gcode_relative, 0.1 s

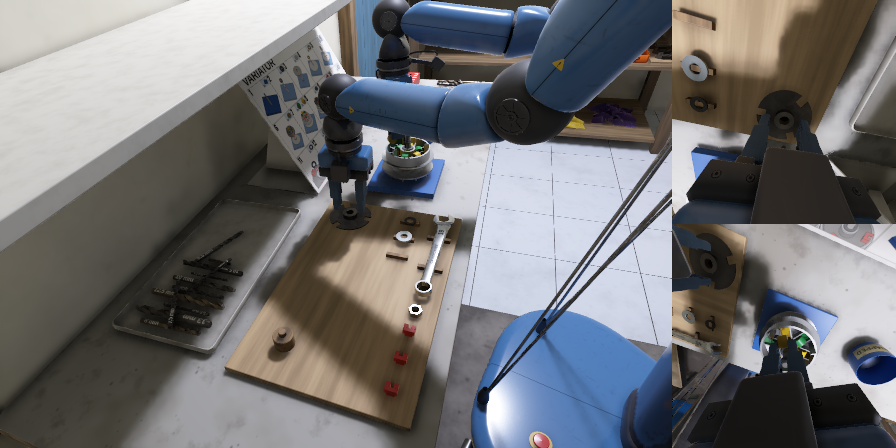R 539 -58 123, -9 9 -99, 68 -72 -13, 13. L 553 125 47, 0 0 -100, 96 27 0, 40. Base. Camera 164 693 544, 47 -62 -62, -84 -54 -9

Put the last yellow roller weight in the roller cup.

T1 G91 G1 X-0.2 Y-0.5 Z-2.2 A0.0 B0.0 C0.0 S10.4
T2 G91 G1 X0.1 Y0.1 Z-1.7
